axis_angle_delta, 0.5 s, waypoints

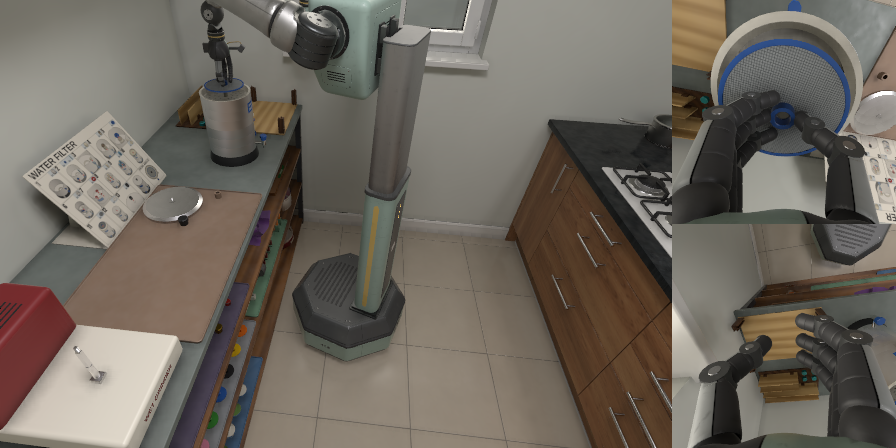R 438 -404 1221, 0 -1 -100, -28 96 -1, 25, tips 0 -23 145, 23 21 147, 0 21 146, -23 20 146. L 588 -5 1165, 1 -2 -100, -44 90 -2, 22, tips 0 19 145, 23 -13 145, 0 -20 148, -23 -13 145. Base. Camera -408 1148 1723, 30 -69 -66, -91 -42 3

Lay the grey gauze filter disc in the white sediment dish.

right position: 0.0 0.0 0.0; rotation: -0.16 0.43 0.89 0.5; gripper: 2.5; thumb: 0.0 0.0 0.0; index: 0.0 0.0 0.0; middle: 0.0 0.0 0.0; ring: 0.0 0.0 0.0
left position: 0.1 0.3 -1.6; gripper: 0.8; thumb: 0.0 -0.7 -0.2; index: 0.0 0.0 0.0; middle: 0.0 1.2 -0.4; ring: 0.0 0.0 0.0
base: 0.0 0.0 -0.1
